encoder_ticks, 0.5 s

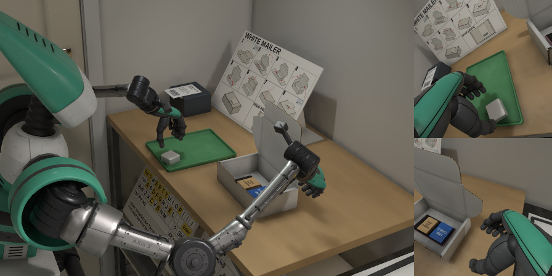R joints 73 29 -23 74 64 -88 20, 671 -192 960, -17 48 -86, 98 18 -10, 60, tips 15 9 124, 21 85 125, 4 85 125, -13 85 122, -28 87 109. L joints 64 66 -43 128 47 -94 69, 512 250 905, 1 0 -100, -94 -35 -1, 55, tips 15 -12 124, 21 -82 126, 4 -82 125, -13 -82 122, -27 -84 109. Torso joints 166. Base. Camera -95 -1323 1834, 37 80 -48, 91 -41 2
2882,2376,1791,2887,2772,1052,2281,60,15,9,124,21,85,125,4,85,125,-13,85,122,-28,87,109,2771,2793,1557,3506,2586,974,2833,55,15,-12,124,21,-82,126,4,-82,125,-13,-82,122,-27,-84,109,166,0,0,2048

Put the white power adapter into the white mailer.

2882,2376,1790,2886,2771,1052,2281,61,15,9,124,21,85,125,4,85,125,-12,85,122,-28,87,109,2762,2806,1559,3510,2586,981,2837,55,15,-11,124,21,-81,126,4,-82,125,-13,-82,122,-27,-85,109,166,0,0,2048
